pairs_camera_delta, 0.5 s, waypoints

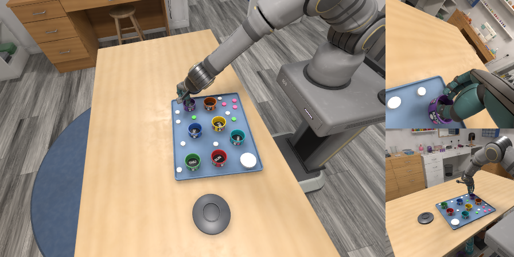R -29 -107 757, 6 58 81, -51 -68 53, 20, tips 13 23 104, 20 56 105, 5 56 105. Base. Camera 606, -6 -59 -81

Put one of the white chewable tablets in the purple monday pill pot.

position x=-30 y=+12 z=-5 rotation rx=+0.5 ry=+8.7 rz=+11.9 grip=+12 thumb thumb_x=+0 thumb_y=-6 thumb_z=+0 index index_x=+0 index_y=+6 index_z=+0 middle middle_x=+0 middle_y=+6 middle_z=+1 | base forward=+0 left=+0 turn_left=+0.0
